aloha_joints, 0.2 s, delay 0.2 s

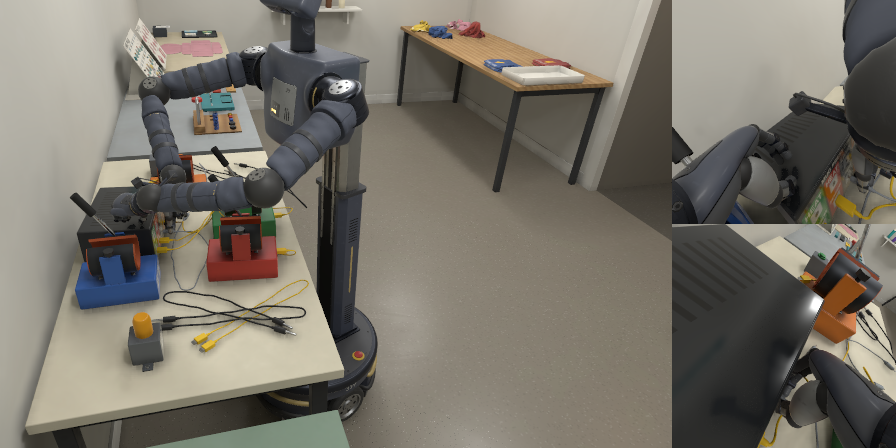R joints 79 25 -120 96 -106 83 17, 442 -172 841, 19 14 -97, -42 -89 -21, 6, tips 13 34 124, 24 55 125, 7 54 126, -11 43 56, -22 41 51. L joints 66 16 -89 69 -65 30 150, 556 -110 949, -18 -41 -89, -49 82 -28, 23, tips 15 -30 123, 24 -69 126, 6 -68 125, -10 -40 66, -22 -39 60. Torso joints 794. Base. Camera 895 1215 1711, -54 -66 -52, -79 62 4
[1.154, 0.277, -1.548, 1.197, -1.138, 0.527, 2.625, 0.24, 0.015, -0.030, 0.123, 0.024, -0.069, 0.126, 0.006, -0.068, 0.125, -0.010, -0.040, 0.066, -0.022, -0.039, 0.060, 1.373, 0.435, -2.102, 1.680, -1.844, 1.444, 0.294, 0.06, 0.013, 0.034, 0.124, 0.024, 0.055, 0.125, 0.007, 0.054, 0.126, -0.011, 0.043, 0.056, -0.022, 0.041, 0.051, 0.794, 0.000, 0.000, 0.000]

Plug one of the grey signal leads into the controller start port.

[1.157, 0.279, -1.551, 1.203, -1.138, 0.527, 2.631, 0.38, 0.014, -0.016, 0.125, 0.024, -0.069, 0.126, 0.006, -0.068, 0.125, -0.010, -0.040, 0.066, -0.021, -0.039, 0.060, 1.376, 0.434, -2.104, 1.678, -1.850, 1.442, 0.278, 0.00, 0.014, 0.033, 0.124, 0.024, 0.056, 0.125, 0.007, 0.056, 0.126, -0.011, 0.043, 0.055, -0.022, 0.041, 0.051, 0.794, 0.000, 0.000, 0.000]
